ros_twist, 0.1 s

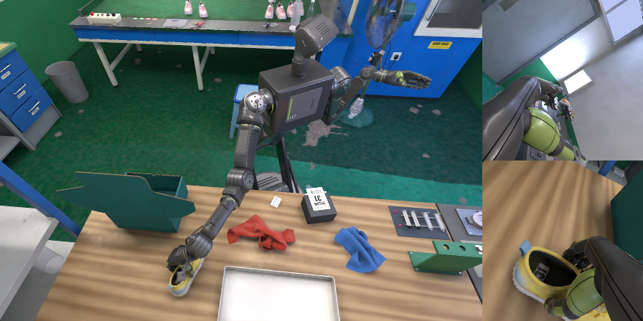R 438 -701 56, 24 -4 -97, -67 -73 -14, 57, tips 16 10 124, 21 82 125, 4 82 125, -13 84 121, -27 82 109. L 221 508 409, 97 -21 15, -20 -98 -4, 96, tips 15 12 123, 21 -106 124, 4 -106 125, -13 -107 122, -28 -104 102. Base. Camera 776 -607 1045, -58 26 -77, 42 91 0

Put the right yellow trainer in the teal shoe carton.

right_twist: {linear: {x: 0.000, y: 0.000, z: 0.041}, angular: {x: 0.00, y: 0.00, z: 0.00}}
right_gripper: {position: 0.042}
right_thumb: {thumb_x: 0.000, thumb_y: 0.000, thumb_z: 0.000}
right_index: {index_x: 0.000, index_y: 0.000, index_z: 0.000}
right_middle: {middle_x: 0.000, middle_y: 0.000, middle_z: 0.000}
right_ring: {ring_x: 0.000, ring_y: 0.000, ring_z: 0.000}
right_little: {little_x: 0.000, little_y: 0.000, little_z: 0.000}
left_twist: {linear: {x: 0.000, y: 0.000, z: 0.000}, angular: {x: 0.00, y: 0.00, z: 0.00}}
left_gripper: {position: 0.096}
left_thumb: {thumb_x: 0.000, thumb_y: 0.000, thumb_z: 0.000}
left_index: {index_x: 0.000, index_y: 0.000, index_z: 0.000}
left_middle: {middle_x: 0.000, middle_y: 0.000, middle_z: 0.000}
left_ring: {ring_x: 0.000, ring_y: 0.000, ring_z: 0.000}
left_little: {little_x: 0.000, little_y: 0.000, little_z: 0.000}
cmd_vel: {linear: {x: 0.000, y: 0.000}, angular: {z: 0.00}}
